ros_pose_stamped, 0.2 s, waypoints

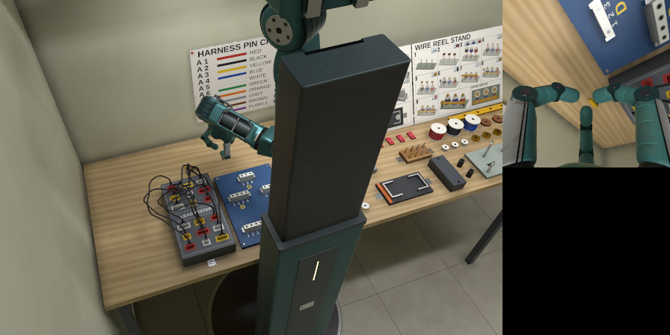R 326 86 887, 11 8 -99, -42 91 3, 22, tips 0 -20 137, 17 10 136, -16 9 137. Base. Camera -630 386 1924, 61 -26 -75, -38 -93 2
pose: {position: {x: 0.3259, y: 0.0860, z: 0.8870}, orientation: {x: -0.214, y: 0.975, z: 0.029, w: 0.062}}
gripper: {position: 0.0217}
thumb: {thumb_x: 0.0000, thumb_y: -0.0195, thumb_z: 0.1368}
index: {index_x: 0.0165, index_y: 0.0095, index_z: 0.1365}
middle: {middle_x: -0.0163, middle_y: 0.0094, middle_z: 0.1366}
base: {forward: 0.0000, left: 0.0000, turn_left: 0.000}

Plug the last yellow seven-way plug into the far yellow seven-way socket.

pose: {position: {x: 0.3541, y: 0.0922, z: 0.8858}, orientation: {x: -0.332, y: 0.942, z: 0.016, w: 0.039}}
gripper: {position: 0.0219}
index: {index_x: 0.0168, index_y: 0.0097, index_z: 0.1370}
middle: {middle_x: -0.0165, middle_y: 0.0099, middle_z: 0.1373}
